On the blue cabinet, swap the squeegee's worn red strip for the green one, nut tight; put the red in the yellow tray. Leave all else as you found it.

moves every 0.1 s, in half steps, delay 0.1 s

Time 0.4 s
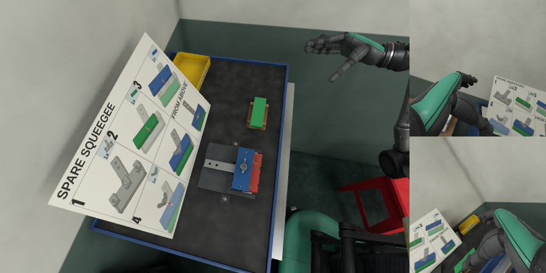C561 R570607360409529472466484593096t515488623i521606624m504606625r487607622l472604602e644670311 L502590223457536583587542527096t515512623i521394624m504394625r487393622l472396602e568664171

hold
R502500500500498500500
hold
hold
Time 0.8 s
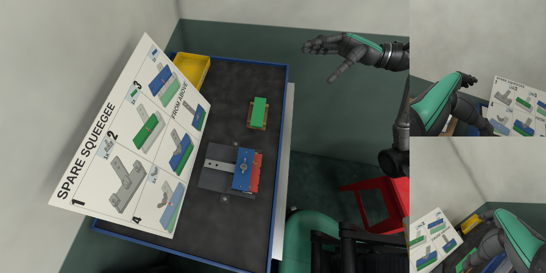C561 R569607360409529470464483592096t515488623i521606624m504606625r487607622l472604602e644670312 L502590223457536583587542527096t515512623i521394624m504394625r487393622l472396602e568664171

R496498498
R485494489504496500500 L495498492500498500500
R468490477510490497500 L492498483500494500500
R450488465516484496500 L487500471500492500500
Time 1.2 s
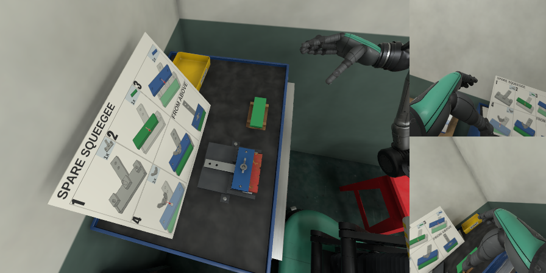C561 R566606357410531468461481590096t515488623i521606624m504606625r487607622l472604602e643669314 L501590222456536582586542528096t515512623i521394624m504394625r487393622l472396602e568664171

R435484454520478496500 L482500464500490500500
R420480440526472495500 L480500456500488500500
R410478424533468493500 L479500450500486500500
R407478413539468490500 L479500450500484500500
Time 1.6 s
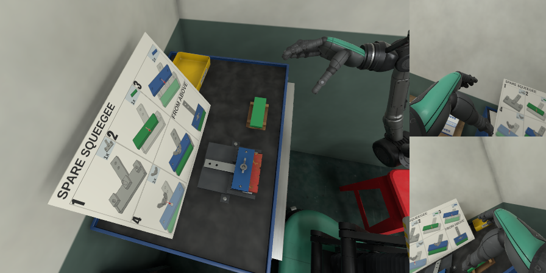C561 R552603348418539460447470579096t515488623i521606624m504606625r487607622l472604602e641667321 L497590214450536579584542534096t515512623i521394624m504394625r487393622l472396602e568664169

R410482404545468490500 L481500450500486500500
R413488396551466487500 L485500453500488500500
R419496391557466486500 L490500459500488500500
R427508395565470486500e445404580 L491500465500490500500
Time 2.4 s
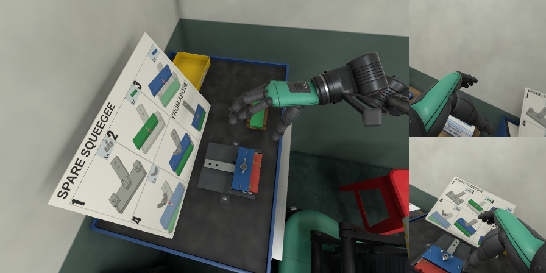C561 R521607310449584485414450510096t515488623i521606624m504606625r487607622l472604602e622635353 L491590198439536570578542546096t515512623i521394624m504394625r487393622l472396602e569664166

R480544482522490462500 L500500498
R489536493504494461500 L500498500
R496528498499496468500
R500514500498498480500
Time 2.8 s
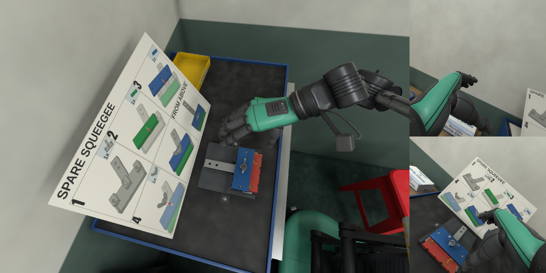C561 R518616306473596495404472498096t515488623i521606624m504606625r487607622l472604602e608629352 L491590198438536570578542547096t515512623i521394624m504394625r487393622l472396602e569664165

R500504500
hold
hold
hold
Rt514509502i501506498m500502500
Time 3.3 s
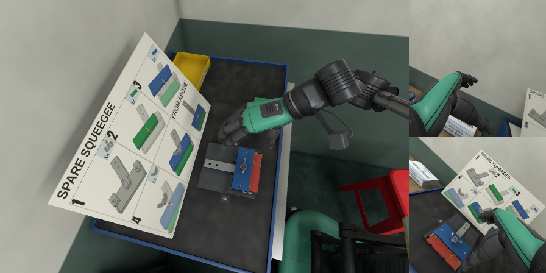C561 R518618306479598494402478497096t515488623i521606624m504606625r487607622l472604602e605629351 L491590198438536570578542547096t515512623i521394624m504394625r487393622l472396602e569664165

Rt545536498i502518491m500514497r499507498l499501499
Rt559565481i504527484m500523494r498516493l497504498
Rt540585461i504530477m500534485r496530483l493511492
Rt500580454i503519484m500528484l490519483
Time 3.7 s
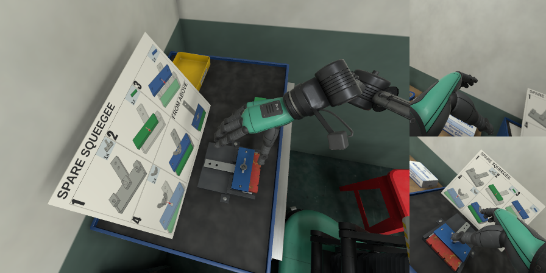C561 R518618306478597494402478497066t579551606i525633608m504632618r485625614l469608600e605629351 L491590198438536570578542547096t515512623i521394624m504394625r487393622l472396602e569664165

Rt479552469m501521484r497519484l492513488
Rt482522487i501501498r499508492
Rt491504500i497490509m500498501l498500499
Rt496489509i491464524m499464521r500481514l500494505
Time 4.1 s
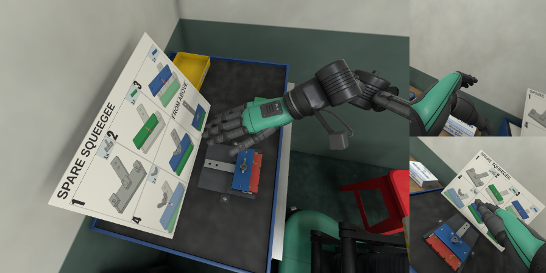C561 R518618306478597494402478497029t559601576i526638603m505651604r483643599l461620589e605629351 L491590198438536570578542547096t515512623i521394624m504394625r487393622l472396602e569664165

Rt490475512i490433526m499414511r503435519l504462516
Rt480462508i495423514m501406474r506405488l513429500
Rt469456495i499448502m503436454r507425453l515430468
Ri501476497m502478465r503465454l506461458
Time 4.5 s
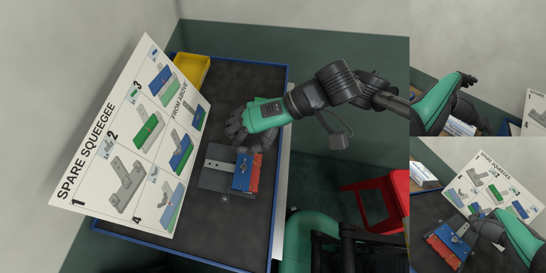C561 R518618306478597494402478497000t537564587i516558627m505548591r489546592l472547590e605629351 L491590198438536570578542547096t515512623i521394624m504394625r487393622l472396602e569664165

Rt485481496i500495499l505491471
Rt493494498i501497499r500499493l503500493
R502502498t497497499m500500495r500500495l501500496
R507516491i501496499r500501496l501500498
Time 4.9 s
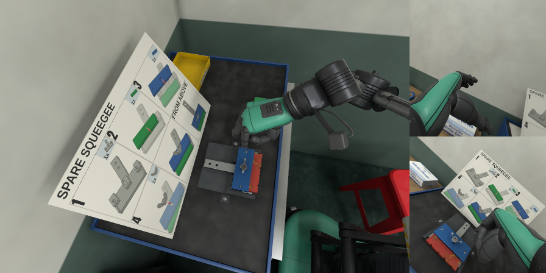C561 R518618306478597494402478497000t522545582i517551625m506544579r490540569l477538562e605629351 L491590198438536570578542547096t515512623i521394624m504394625r487393622l472396602e569664165

R513534485498498502500t499499499i500497499
R518552480
R522560478500496502500
R516556482
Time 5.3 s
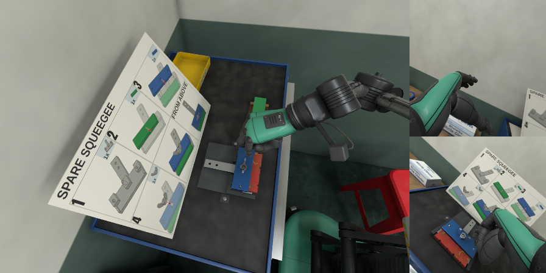C561 R520626303477597494403477496000t521544580i517548624m506544575r490540566l478539560e610631351 L491590198438536570578542547096t515512623i521394624m504394625r487393622l472396602e569664165

R505546493
R493528507
R482510518
R464500518
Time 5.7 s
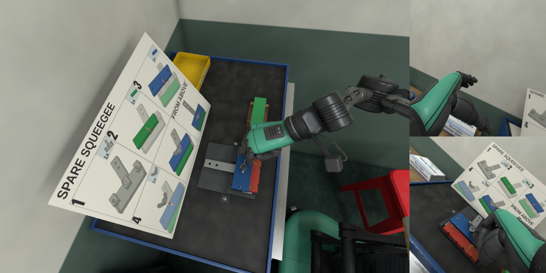C561 R521634302477597494403477495000t521544580i517548624m506544575r490540566l478539560e615634352 L491590197438536570578542547096t515512623i521394624m504394625r487393622l472396602e569664165

R449498509
R452500487
R470500463
R501500450i499504502
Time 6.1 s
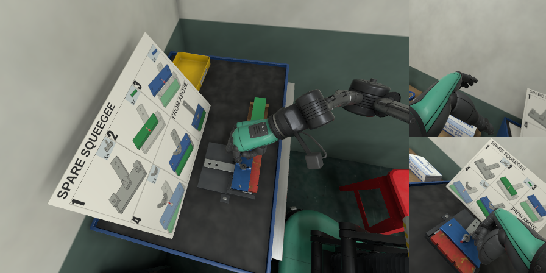C561 R512634302477597494403477495000t521544580i518545623m506544575r490540566l478539560e609635349 L491590198438536570577542547096t515512623i521394624m504394625r487393622l472396602e569664165

R527498449
R547498465i500502501
R553498489i500499500
R544498520
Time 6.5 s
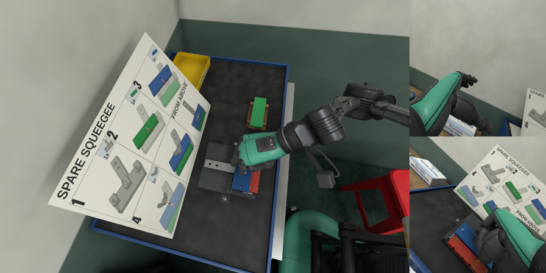C561 R517634294477597494403477495000t521544580i517552626m506544575r490540566l478539560e606637347 L491591197438536570578542547096t515512623i521394624m504394625r487393622l472396602e569664165

R524500542
R493500553i501495498
R469500551i501495499
R451498531
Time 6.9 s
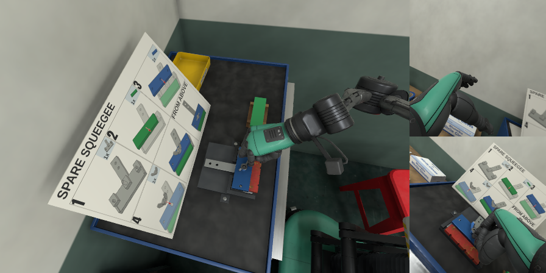C561 R520634302477597494403477495000t521544580i518545623m506544575r490540566l478539560e614635351 L491590197438536570577542547096t515512623i521394624m504394625r487393622l472396602e569664165

R448498501i500501500
R463500471i499505502
R485500453i498508503
R515500448
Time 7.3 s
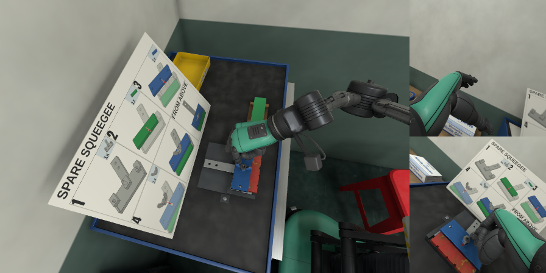C561 R512633300478597494403477495000t521544580i518545623m506544575r490540566l478539560e606636347 L491590198438536570578542547096t515512623i521394624m504394625r487393622l472396602e569664165

R538498454i499505502
R550498477i499503501
R551498505i500498499
R533500531i501494498
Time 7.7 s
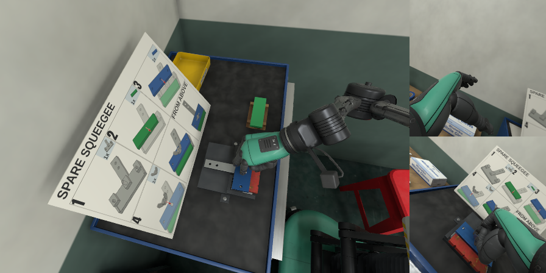C561 R518633294477597494403477495000t521544580i516556627m506544575r490540566l478539560e607637347 L491591197438536570578542547096t515512623i521394624m504394625r487393622l472396602e569664165

R509500549i501492498
R481500552i501493498
R458500546i500495498
R450498519i500499499
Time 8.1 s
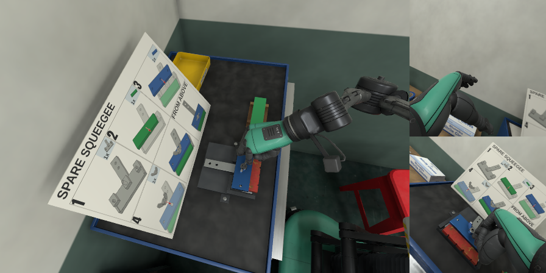C561 R519633303477597494403477495000t521544580i518544623m506544575r490540566l478539560e614635351 L491590197438536570577542547096t515512623i521394624m504394625r487393622l472396602e569664165

R453500489i499502501
R474500460
R497500448i499505502
R525498451i499505501
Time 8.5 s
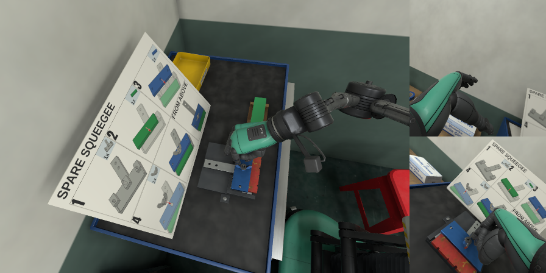C561 R512633299477597494403477495000t521544580i518545624m506544575r490540566l478539560e605637347 L491590198438536570578542547096t515512623i521394624m504394625r487393622l472396602e569664165

R547498463i499504501e515498507
R553498489i499503501
R546498516i500496498
R522500540i501492497
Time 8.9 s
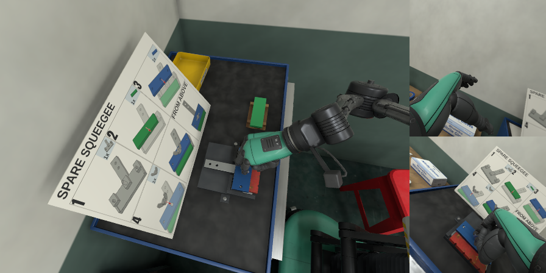C561 R520633296477597494403476495000t521544580i516555626m506544575r490540566l478539560e611636349 L491590197438536570578542547096t515512623i521394624m504394625r487393622l472396602e570664165

R495500553i502490497
R469500549i501492497
R451498535i501495498
R450498503i500499499
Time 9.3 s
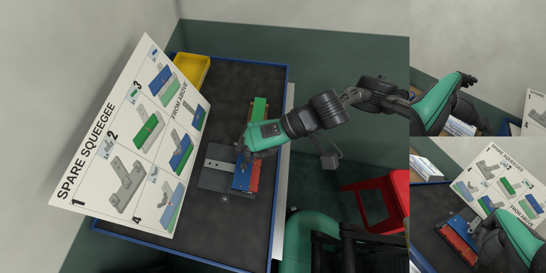C561 R517633304477597494403477495000t521544580i519540621m506544575r490540566l478539560e612634351 L491590197438536570577542547096t515512623i521394624m504394625r487393622l472396602e570664165

R459500476i500501501
R486500455
R511500447
R536500454
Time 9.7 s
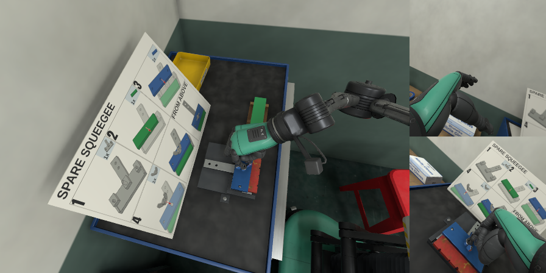C561 R512633299477597494403477495000t521544580i519539621m506544575r490540566l478539560e606635348 L491590198438536570578542547096t515512623i521394624m504394625r487393622l472396602e570664165

R551502467
R549504491
R539506510498498498500i501494498
R513506531i502487495
